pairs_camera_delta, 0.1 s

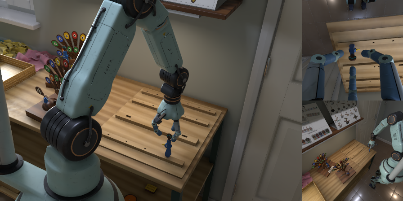R 67 122 1207, -4 83 56, -45 -52 73, 52, tips 0 -34 147, 29 17 146, -30 17 146. Base. Camera 919, 3 -83 -56

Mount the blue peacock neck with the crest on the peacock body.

position x=-1 y=-22 z=-8 grip=+1 thumb thumb_x=+0 thumb_y=+0 thumb_z=+0 index index_x=+1 index_y=+0 index_z=+0 middle middle_x=-1 middle_y=+0 middle_z=+0 | base forward=+0 left=+0 turn_left=+0.0
